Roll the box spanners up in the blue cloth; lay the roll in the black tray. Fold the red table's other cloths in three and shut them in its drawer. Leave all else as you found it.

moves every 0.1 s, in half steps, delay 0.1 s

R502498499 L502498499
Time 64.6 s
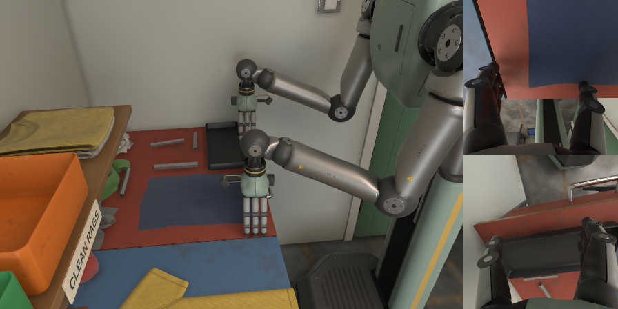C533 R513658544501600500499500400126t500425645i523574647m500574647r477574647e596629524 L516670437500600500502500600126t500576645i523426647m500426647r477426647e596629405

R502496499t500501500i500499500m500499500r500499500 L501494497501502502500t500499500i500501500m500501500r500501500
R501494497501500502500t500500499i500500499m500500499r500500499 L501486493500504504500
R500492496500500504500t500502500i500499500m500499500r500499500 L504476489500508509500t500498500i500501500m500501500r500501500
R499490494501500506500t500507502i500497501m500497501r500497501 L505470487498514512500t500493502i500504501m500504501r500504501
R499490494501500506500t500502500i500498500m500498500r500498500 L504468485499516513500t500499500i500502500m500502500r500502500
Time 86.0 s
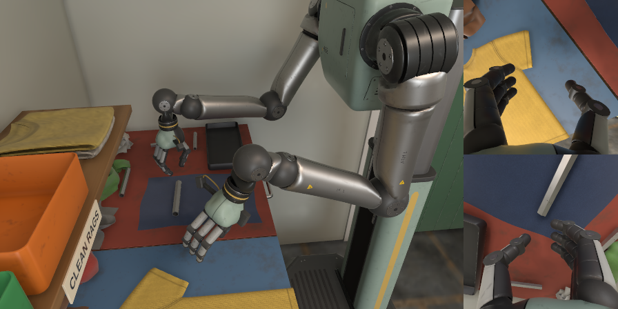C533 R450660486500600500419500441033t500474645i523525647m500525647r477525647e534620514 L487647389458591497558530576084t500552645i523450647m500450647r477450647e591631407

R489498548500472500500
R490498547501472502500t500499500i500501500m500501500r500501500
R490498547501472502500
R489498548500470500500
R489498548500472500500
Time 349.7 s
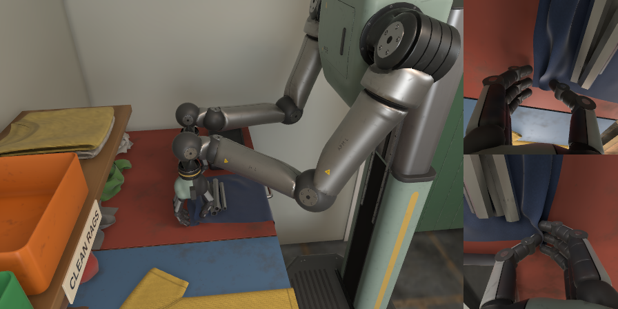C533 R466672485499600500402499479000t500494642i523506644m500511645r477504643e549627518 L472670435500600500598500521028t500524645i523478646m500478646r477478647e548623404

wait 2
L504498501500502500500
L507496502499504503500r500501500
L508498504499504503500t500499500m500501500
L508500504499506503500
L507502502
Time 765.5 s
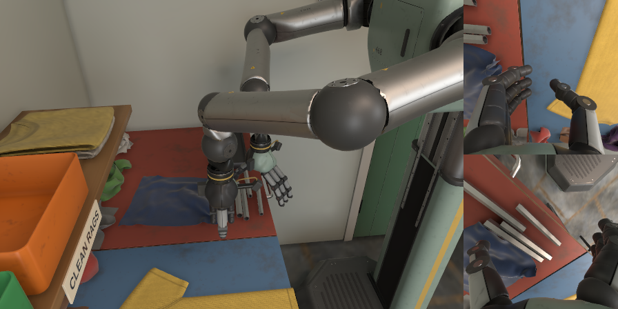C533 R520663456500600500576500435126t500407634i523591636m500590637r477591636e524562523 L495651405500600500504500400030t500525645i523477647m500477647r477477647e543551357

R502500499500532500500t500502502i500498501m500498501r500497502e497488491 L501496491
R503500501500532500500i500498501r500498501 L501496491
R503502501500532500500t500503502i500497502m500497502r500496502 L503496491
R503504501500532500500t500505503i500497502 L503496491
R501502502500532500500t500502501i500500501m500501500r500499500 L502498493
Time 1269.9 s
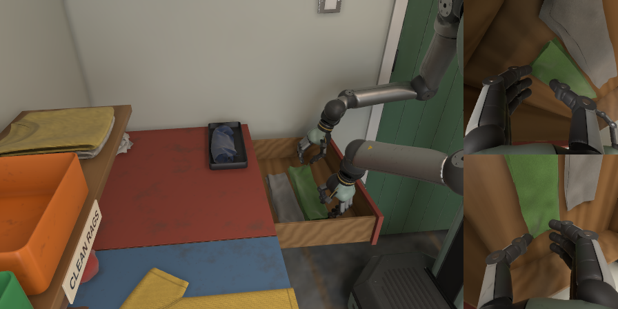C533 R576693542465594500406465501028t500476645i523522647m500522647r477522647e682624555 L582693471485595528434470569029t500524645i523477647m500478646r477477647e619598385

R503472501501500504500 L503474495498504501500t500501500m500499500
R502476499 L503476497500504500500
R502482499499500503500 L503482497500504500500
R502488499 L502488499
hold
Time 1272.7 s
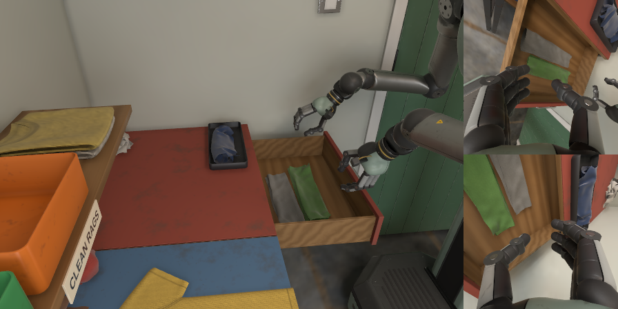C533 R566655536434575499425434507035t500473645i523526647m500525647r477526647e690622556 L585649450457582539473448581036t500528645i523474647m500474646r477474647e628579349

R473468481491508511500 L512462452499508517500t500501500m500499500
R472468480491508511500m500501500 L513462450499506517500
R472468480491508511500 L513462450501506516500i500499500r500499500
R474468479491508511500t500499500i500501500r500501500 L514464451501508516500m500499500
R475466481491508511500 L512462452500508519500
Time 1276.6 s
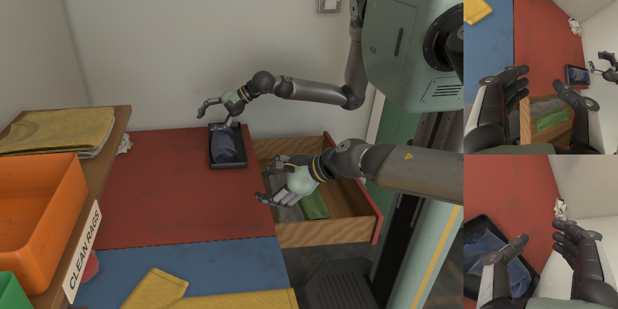C533 R476636517418558498445423532039t500471645i523527647m500527647r477528647e608626543 L520625413436562546505444583039t500529645i523473647m500472646r477473647e602558314

B519500500
B509500500
hold
hold
R494500506 L497492503504498499500 B500500500
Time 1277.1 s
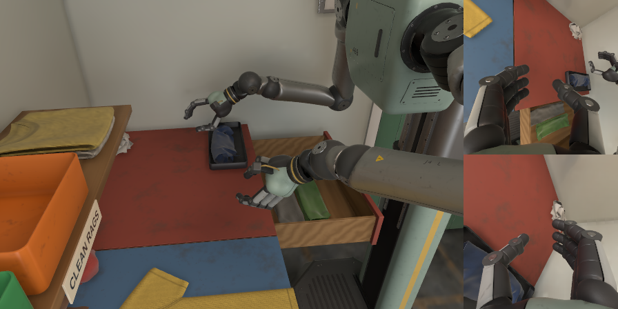C533 R468635516418557498445423532039t500471645i523527647m500527647r477528647e599626542 L512625412436561546506444583039t500529645i523473647m500472647r477473647e593558314

R480504511502500499500 L486490502508496498500t500501500i500499500r500499500
R471506514506500498500 L478486503514492498500
R469504516506498500500r500499500 L478482505518490496500
R470504518506498500500 L480478504520488496500
R469502520508498499500t500501500i500499500m500499500 L480474504522488497500i500499500m500499500r500499500
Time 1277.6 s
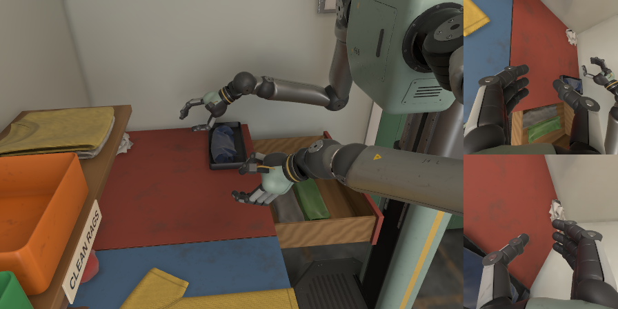C533 R462637519418558499444422529039t500471645i523527647m500527647r477528647e594626542 L508623413435558548500436577040t500530645i523472647m500472647r477472647e592558314

R466504519508498499500 L477474505524488497500
R464506520506500500500r500499500 L474476504524488497500
R462506520506500500500 L474474504522488497500
R462504520508498499500t500501500r500499500 L477476505522488495500t500501500m500499500
R465504522508498499500 L477474505522486495500
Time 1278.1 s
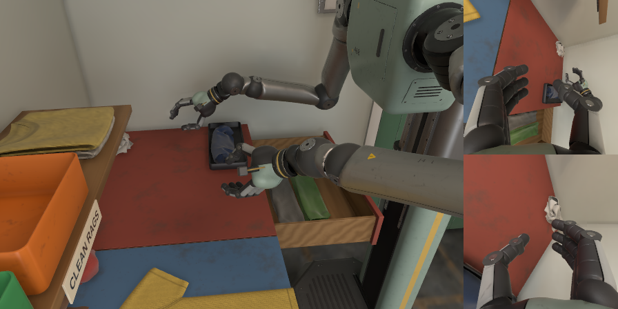C533 R452638524419558502444421523037t500472645i523526647m500527647r477527647e585626544 L501616414431550552489422561041t500530645i523471647m500471647r477471647e591559314

R467504521508498499500i500499500m500499500r500499500 L477474505522486497500
R464504520508498499500 L477476505522488497500
R464506520506498500500t500501500r500499500 L477476505524488497500t500501500i500499500m500499500r500499500
R464506520506498500500i500499500 L475474506524488497500
R464504520508500499500t500501500m500499500r500499500 L477476505522488495500
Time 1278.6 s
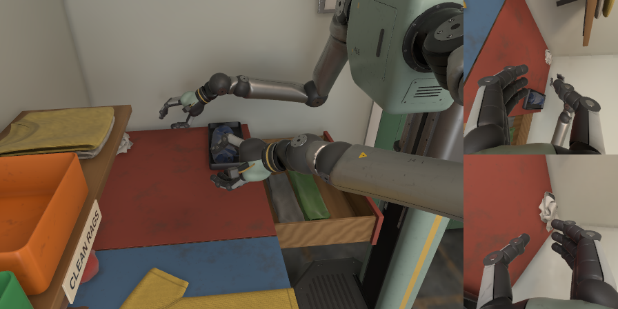C533 R442640529419559505443420516036t500472645i523526647m500526647r477526647e576623545 L493609415426542553479411541042t500531645i523471647m500471647r477471647e588560315

R464504520508500499500 L477474505522488495500
R466504519506498500500t500501500i500499500m500498500r500499500 L477476505522488497500t500501500i500499500r500499500
R470504518506498500500 L478478505520488498500
R472502517506498500500 L482480504520488496500
R475502514506500498500 L487482504516490497500
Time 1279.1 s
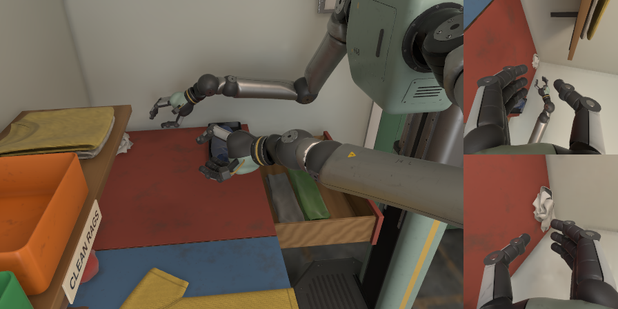C533 R431642535419558508442419509033t500473645i523525647m500524647r477525647e565620547 L486603416422533552471406517044t500532645i523470647m500470647r477470647e584563316

R481500512504500499500 L489486504510494499500
R492500507 L494490502506498500500
hold
L503498501
hold
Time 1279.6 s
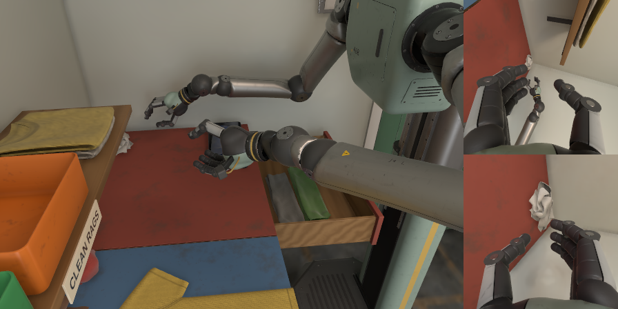C533 R427643537420559509442419507032t500474645i523524647m500524647r477524647e563619547 L483600416420531551470405509044t500532645i523470647m500470647r477470647e583563316

hold
hold
R500498500
R499498498
L502498499
hold
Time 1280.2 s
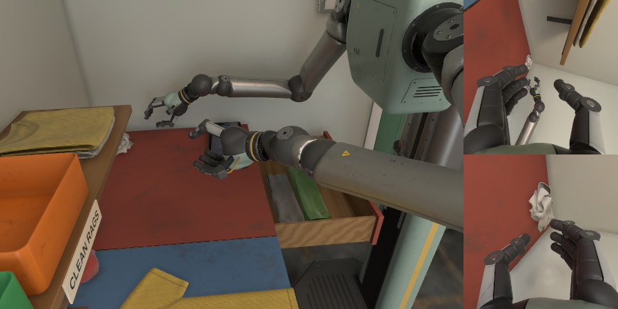C533 R427643536420559509442419507032t500474645i523524647m500524647r477524647e562619547 L483600416420531552470405509044t500532645i523470647m500470647r477470647e583564317

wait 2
L503500501
L503504501
Re495508504 L503510501e494508500
R503496501e493516504 L503516501e494514500
Re492522502 L502520499e496522501
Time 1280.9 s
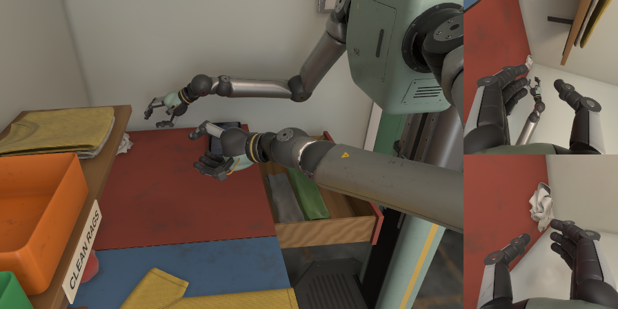C533 R427643536420559510442419507032t500474645i523524647m500524647r477524647e562621547 L483602416420531552470405509044t500532645i523470647m500470647r477470647e583565317

Re491524499 L502522499e498528501
Re491528497 L503528501e498532501
Re490532495 L503532501e496536501
Re488534495 L503536501e496540501
Re488536495 L503538501e498542501
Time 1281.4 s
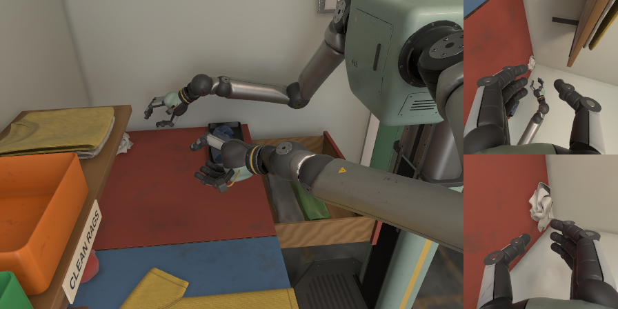C533 R427642537420559509442419507032t500474645i523524647m500524647r477524647e561627547 L483609416420531552470405509044t500532645i523470647m500470647r477470647e583572316

Re487538494 L503540501e496542501
Re484538490 L502542499e496544501
Re484538490 L502540499e498544501
Re484538488 L503540501e498544501
Re484538488 L503540501e496542501
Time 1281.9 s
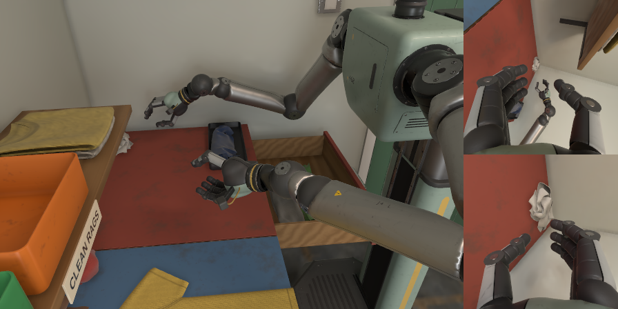C533 R427642537420559509442419507032t500474645i523524647m500524647r477524647e558637545 L483621416420531552470405509044t500532645i523470647m500470647r477470647e583583317

R502498499e481536487 L503536501e496540501
Re481534487 L502534499e498538501
R503498501e484530488 L502530499e498534501
Re486524490 L503526501e496530501
R503500501e489520491 L503522501e496526501
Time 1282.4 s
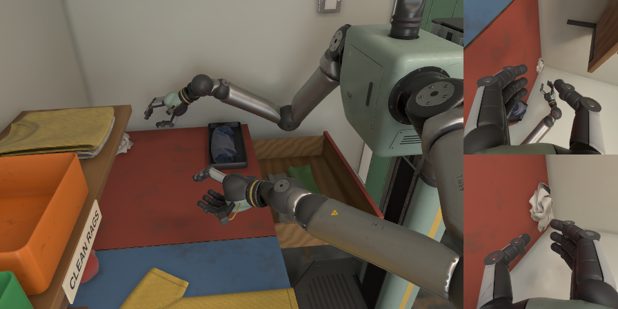C533 R427642536420559509442419507032t500474645i523524647m500524647r477524647e553647542 L483631416420531551470405509044t500532645i523470647m500470647r477470647e583593316

Re491514492 L503516501e496520501
L503510501e495514504
L503506501e498508501
hold
hold
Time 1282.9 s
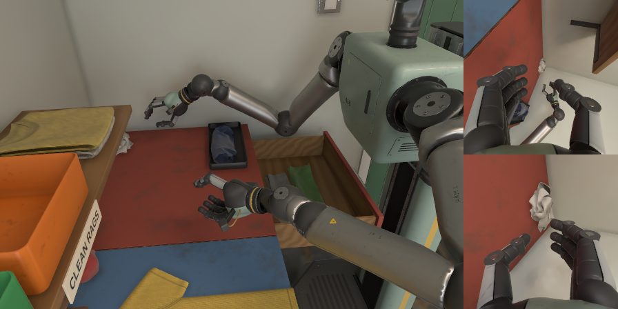C533 R427642536420559509442419507032t500474645i523524647m500524647r477524647e551651540 L483635416420531551470405509044t500532645i523470647m500470647r477470647e583598316

hold
R493504504
R482506508500502500500t500501500r500499500
R473506513
R469506514500502500500
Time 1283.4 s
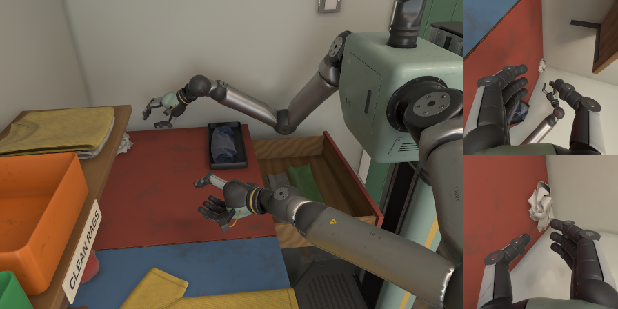C533 R423644538420559510442419507032t500474645i523524647m500524647r477524647e549649541 L483635416420531551470405509044t500532645i523470647m500470647r477470647e583598316

R464510513500502500500
R461510515500502500500
R459510517500502500500
R459508517500504500500i500499500
R459510517
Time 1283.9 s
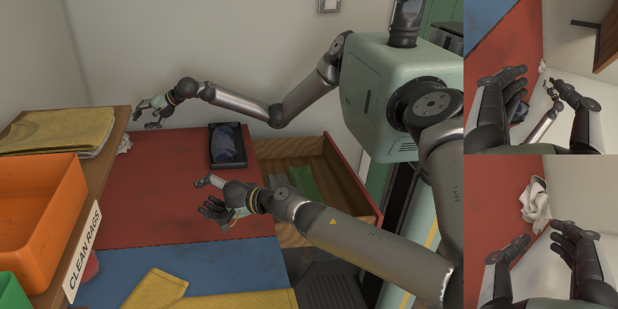C533 R413647542420559512441420508032t500474645i523524647m500524647r477524647e544644543 L483635416420531551470405509044t500532645i523470647m500470647r477470647e583598316

R459510517500502500500
R459510515498504501500
R461510515t500501500
R465508515500502500500
R469506514500502500500
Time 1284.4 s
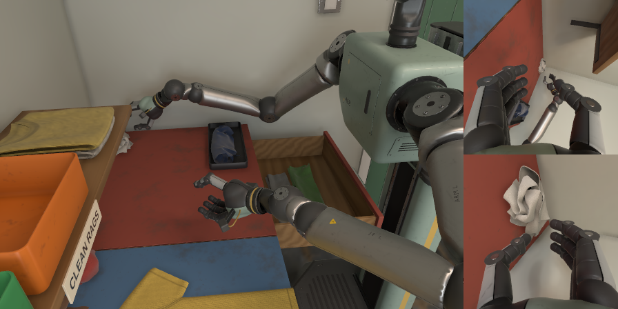C533 R400650546421560514441420511031t500475645i523524647m500524647r477524647e534636543 L483635416420531551470405509044t500532645i523470647m500470647r477470647e583598316

R474506510500502500500
R480506509
R489500506
hold
hold
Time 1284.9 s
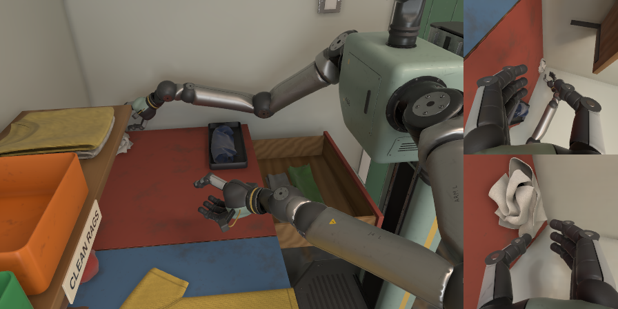C533 R395651548421560515441420511031t500475645i523524647m500524647r477524647e530632542 L483635416420531551470405509044t500532645i523470647m500470647r477470647e583598316

hold
hold
R498504501
R494508502
R492510501
R490512501500502500500
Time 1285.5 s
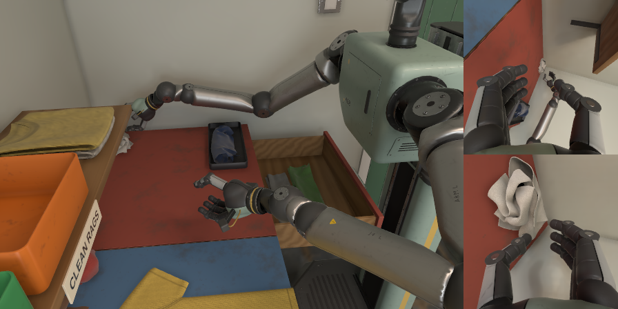C533 R394653548421560514441420511031t500475645i523524647m500524647r477524647e530632542 L483635416420531551470405509044t500532645i523470647m500470647r477470647e583598316

R488514502
R488514502
R486514502
R484512501
R483508499
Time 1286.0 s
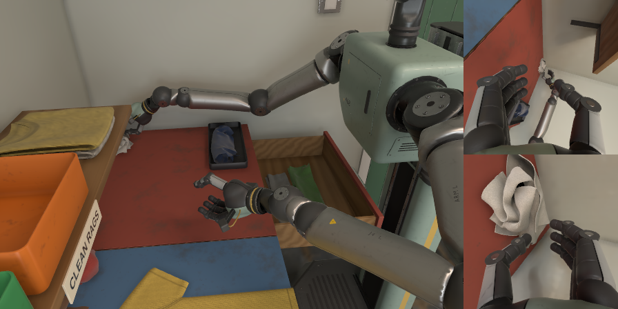C533 R390657549422560515441420512031t500475645i523524647m500524647r477524647e527629540 L483635416420531551470405509044t500532645i523470647m500470647r477470647e583598316

R483508499
R483504499
R485502499
R487498498
R491498499
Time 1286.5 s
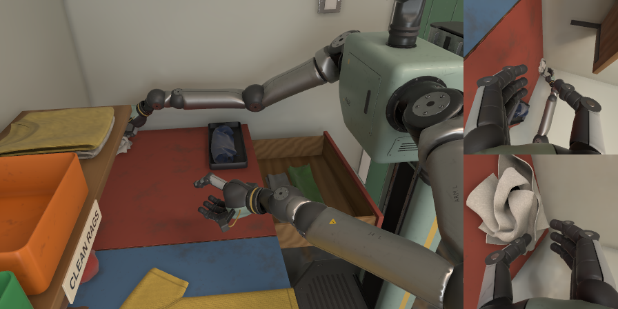C533 R385659548422560515441420512031t500475645i523524647m500524647r477524647e522623537 L483635416420531551470405509044t500532645i523470647m500470647r477470647e583598316

R497498499
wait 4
R503498501
hold
R501498504
R501500508
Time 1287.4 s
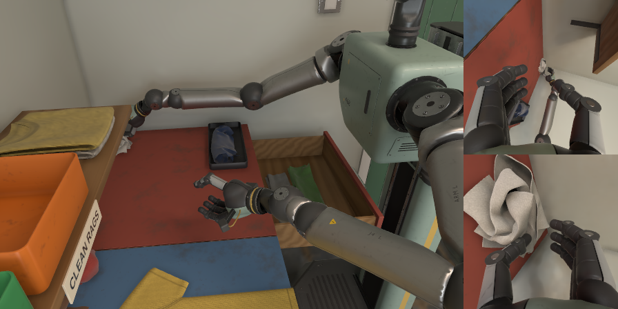C533 R384659548422560515441420511031t500475645i523524647m500524647r477524647e520621536 L483635416420531551470405509044t500532645i523470647m500470647r477470647e583598316

R499500511501502502500
R500498513501502504500
R497498511502502506500
R494498513502502508500
R492498507501502508500
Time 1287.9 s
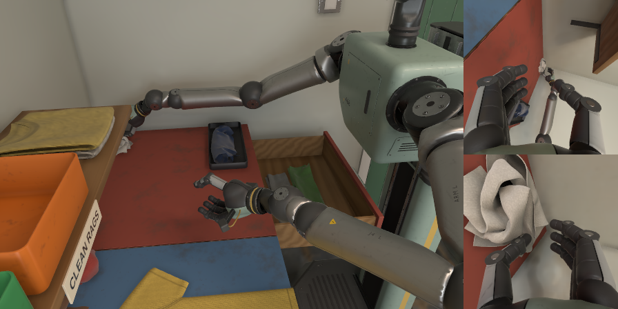C533 R382660551420558517443419511031t500475645i523524647m500524647r477524647e519619536 L483635416420531551470405509044t500532645i523470647m500470647r477470647e583598316

R491496505501504510500
R492492502503502510500
R496490501503500510500
R500490500501500510500
R502490499501500510500
